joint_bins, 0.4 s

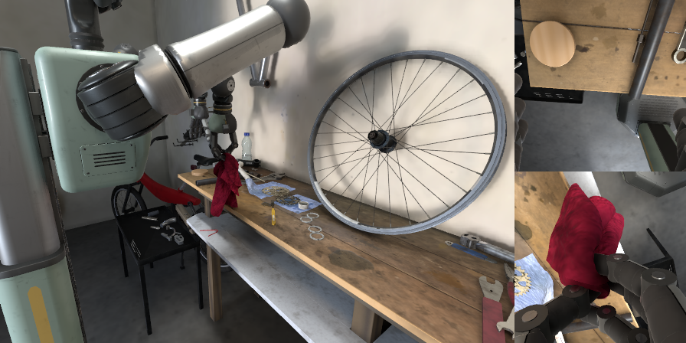R joints 118 13 -97 116 -70 19 35, 411 46 208, 6 14 -99, -95 33 -1, 1, tips 0 -7 143, 23 -4 143, 0 12 149, -23 -16 138. L joints 141 53 -144 93 -79 27 -152, 521 450 214, 0 0 -100, 0 -100 0, 126, tips 0 76 145, 23 -74 147, 0 -74 147, -23 -74 147. Torso joints 729. Camera -23 -734 404, 57 77 -27, 80 -59 1

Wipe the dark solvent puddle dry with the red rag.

141 171 112 184 131 131 124 0 128 128 128 128 128 128 128 128 128 128 128 128 128 128 128 127 128 128 128 255 128 128 128 128 128 128 128 128 128 128 128 128 127
